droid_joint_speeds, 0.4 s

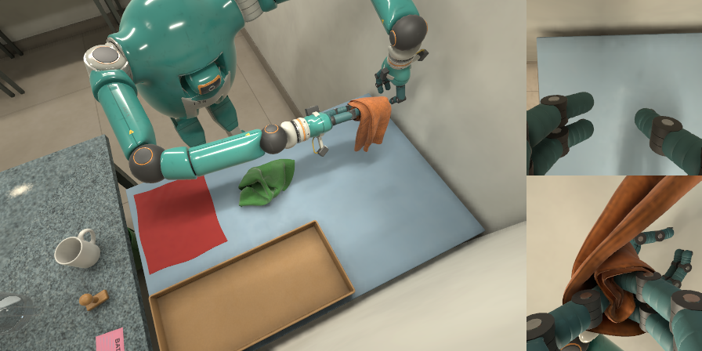R joints 103 35 -71 84 -22 3 -35, 589 216 278, 27 96 -3, -61 15 -78, 0, tips 0 -7 146, 12 7 148, -12 8 147. L joints 127 78 -100 81 -83 93 10, 568 402 198, 0 25 -97, 96 -29 -7, 31, tips 0 24 145, 12 -23 147, -12 -23 146. Torso joints 403. Base. Camera 826 -230 833, -39 23 -89, 60 80 -5

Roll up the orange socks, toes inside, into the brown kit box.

[-0.05, -0.03, 0.03, -0.07, -0.87, 0.03, -0.90, 1.00, 0.000, 0.000, 0.000, 0.000, 0.000, 0.000, 0.000, 0.000, 0.000, 0.00, 0.00, 0.00, 0.00, 0.00, 0.00, 0.00, 0.76, 0.000, 0.000, 0.000, 0.000, 0.000, 0.000, 0.000, 0.000, 0.000, 0.000, 0.000, 0.000, 0.000]
